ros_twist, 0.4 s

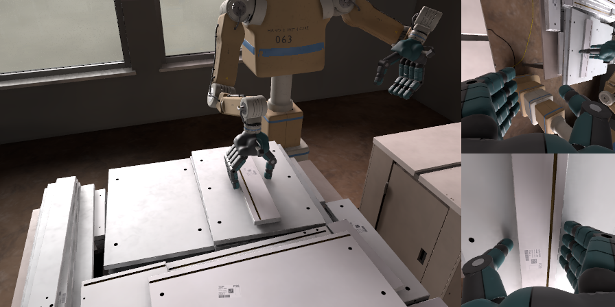R 522 -331 869, 7 -5 -100, -7 -100 5, 105, tips 0 -68 180, 43 63 184, 14 63 184, -14 63 184, -43 63 184. L 438 265 1111, 14 -49 -86, -7 -87 48, 90, tips 0 59 180, 43 -56 184, 14 -56 184, -14 -56 184, -43 -56 184. Camera 1590 -705 1683, -81 23 -54, 28 96 -1

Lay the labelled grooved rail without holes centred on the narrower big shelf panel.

right_twist: {linear: {x: 0.003, y: -0.002, z: 0.008}, angular: {x: 0.00, y: 0.00, z: 0.00}}
right_gripper: {position: 0.098}
right_thumb: {thumb_x: 0.000, thumb_y: 0.009, thumb_z: -0.001}
right_index: {index_x: 0.000, index_y: -0.010, index_z: 0.000}
right_middle: {middle_x: 0.000, middle_y: -0.012, middle_z: 0.000}
right_ring: {ring_x: 0.000, ring_y: -0.012, ring_z: 0.000}
right_little: {little_x: 0.000, little_y: -0.012, little_z: 0.000}
left_twist: {linear: {x: 0.000, y: 0.001, z: 0.000}, angular: {x: 0.00, y: 0.00, z: 0.00}}
left_gripper: {position: 0.090}
left_thumb: {thumb_x: 0.000, thumb_y: 0.000, thumb_z: 0.000}
left_index: {index_x: 0.000, index_y: 0.000, index_z: 0.000}
left_middle: {middle_x: 0.000, middle_y: 0.000, middle_z: 0.000}
left_ring: {ring_x: 0.000, ring_y: 0.000, ring_z: 0.000}
left_little: {little_x: 0.000, little_y: 0.000, little_z: 0.000}
